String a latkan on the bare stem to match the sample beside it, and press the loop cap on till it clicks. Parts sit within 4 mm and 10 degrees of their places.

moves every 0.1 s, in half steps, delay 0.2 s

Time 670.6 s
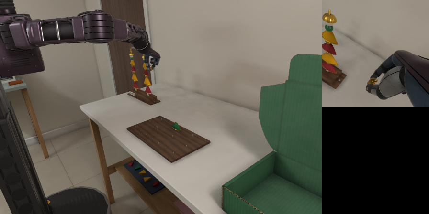C522 R483555525485597521582500558002t513529604i514549605m505538552r492535547l482535543e452503437

R476440593500512500500
R476458593500510498500e497476586
R477474589500510498500e492480587
R480488569
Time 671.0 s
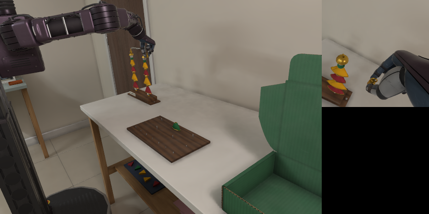C522 R479541545487597522587501550002t513529604i514549605m505538552r492535547l482535543e454496459

R486496548500506500500
R492500525
hold
hold
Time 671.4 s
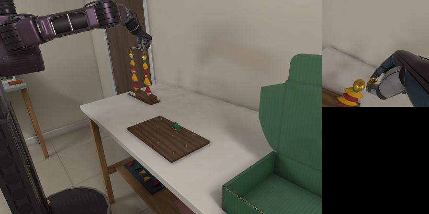C522 R476539558488597522589501546002t513529604i514549605m505538552r492535547l482535543e452494469

hold
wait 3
R496500499
hold
hold
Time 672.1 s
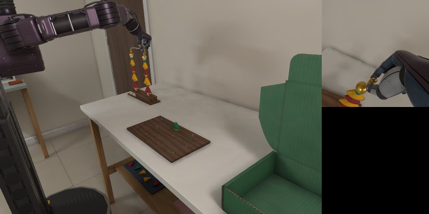C522 R476539559488597523589500545002t513529604i514549605m505538552r492535547l482535543e452495470

hold
R494498507500504500500
R491500512500510500500t503513496r499501499
R488502514500510498500
R491506510500506498500
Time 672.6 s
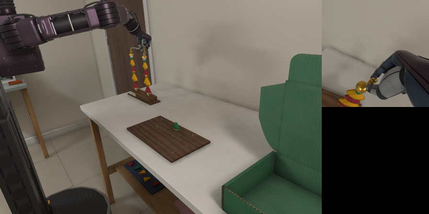C522 R476540559488597523590500544002t513529604i514549605m505538552r492535547l482535543e452495470

hold
R498502501500502500500
hold
hold
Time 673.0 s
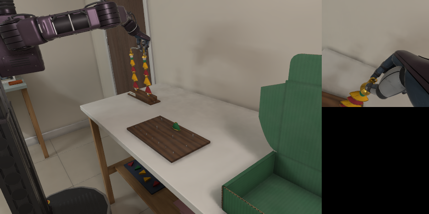C522 R475540561490597524592500540002t514529604i514549605m505538552r491536547l482535543e452495472

R494500499499492498500
R494500499499486496500
R496500499499490496500
R498500500
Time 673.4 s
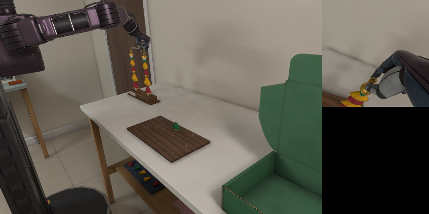C522 R474541561490597523591499541002t514529604i514549605m505538552r491536547l482535543e452495472

Rt500512496
hold
hold
hold
